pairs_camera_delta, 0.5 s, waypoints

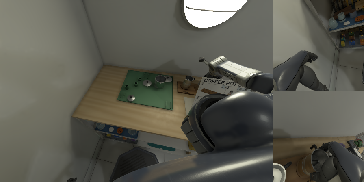R 532 -78 740, 1 60 80, 85 -43 31, 62, tips 16 7 124, 23 85 125, 6 84 125, -10 43 56, -22 42 51. L -376 618 609, 0 60 80, 50 69 -52, 96, tips 15 12 123, 21 -106 124, 4 -106 125, -13 -107 122, -28 -104 102. Base. Camera 1459, 0 -60 -80

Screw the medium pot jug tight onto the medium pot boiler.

R: position x=-1 y=+1 z=+2 rotation rx=-0.1 ry=+12.8 rz=+18.0 grip=-15 thumb thumb_x=+3 thumb_y=+45 thumb_z=-11 index index_x=-2 index_y=-26 index_z=-4 middle middle_x=+0 middle_y=-24 middle_z=-6 ring ring_x=+0 ring_y=+0 ring_z=+0 little little_x=+0 little_y=+0 little_z=+0 | L: position x=+0 y=+0 z=+0 | base forward=+0 left=+0 turn_left=+0.0
